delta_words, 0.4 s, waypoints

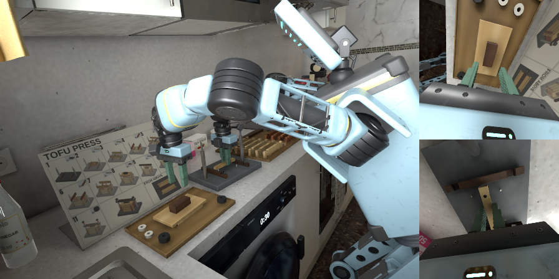R 23 407 998, 0 100 0, 68 0 -74, 15. L -139 341 720, 0 100 -1, -79 1 61, 46. Base. Camera 459, -3 29 96, 99 11 0

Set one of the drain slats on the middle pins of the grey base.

R down 14 tipaway 0 close 15 L right 0 B500500500
